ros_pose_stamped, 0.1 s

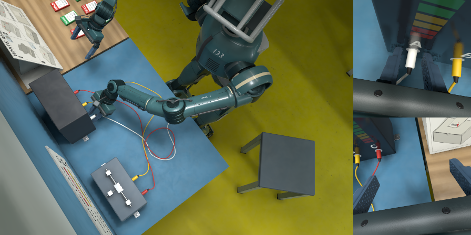R 585 -294 985, 68 15 -72, 21 -98 0, 110. L 651 -13 856, 67 14 -73, 21 -98 0, 32. Base. Camera 613 500 2227, -22 -25 -94, -90 41 10
right_pose: {position: {x: 0.5853, y: -0.2940, z: 0.9854}, orientation: {x: -0.922, y: -0.097, z: -0.373, w: 0.041}}
right_gripper: {position: 0.1100}
left_pose: {position: {x: 0.6514, y: -0.0130, z: 0.8563}, orientation: {x: -0.924, y: -0.097, z: -0.368, w: 0.039}}
left_gripper: {position: 0.0315}
base: {forward: 0.0000, left: 0.0000, turn_left: 0.000}

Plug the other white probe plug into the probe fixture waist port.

right_pose: {position: {x: 0.5853, y: -0.2939, z: 0.9854}, orientation: {x: -0.922, y: -0.097, z: -0.373, w: 0.041}}
left_pose: {position: {x: 0.6464, y: -0.0122, z: 0.8612}, orientation: {x: -0.922, y: -0.099, z: -0.371, w: 0.046}}
base: {forward: 0.0001, left: -0.0001, turn_left: 0.000}
